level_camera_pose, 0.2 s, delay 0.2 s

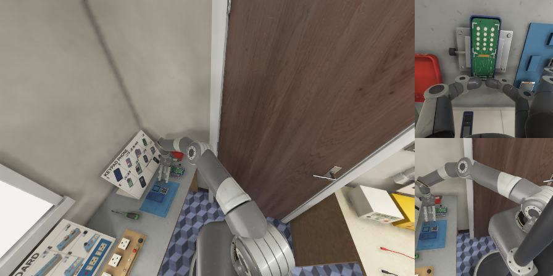R -297 963 606, 0 100 -2, -25 -2 -97, 6, tips 0 -17 158, 30 121 160, 0 13 160, -30 118 163. Base. Camera 999, 0 71 70, 100 0 0
R426741401500600498475498403006t500500500i500500500m500500500r500500500 B500500500

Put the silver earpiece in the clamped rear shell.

R426740401500600498475498403003t500501499m500498499r500503497
